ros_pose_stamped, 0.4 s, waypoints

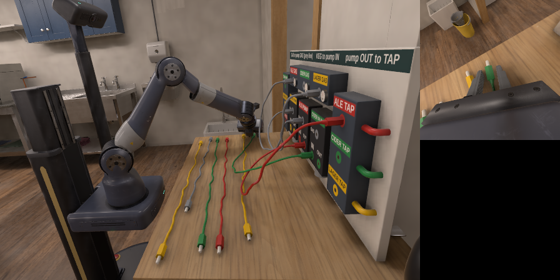R 587 344 17, 20 69 -70, 96 -28 0, 30. Base. Camera 490 -758 404, -10 94 -34, 99 7 -10
pose: {position: {x: 0.5866, y: 0.3438, z: 0.0171}, orientation: {x: -0.738, y: -0.552, z: -0.309, w: 0.234}}
gripper: {position: 0.0305}
base: {forward: 0.0000, left: 0.0000, turn_left: 0.000}

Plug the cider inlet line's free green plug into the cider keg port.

pose: {position: {x: 0.5871, y: 0.3438, z: 0.0172}, orientation: {x: -0.739, y: -0.552, z: -0.309, w: 0.233}}
gripper: {position: 0.0000}
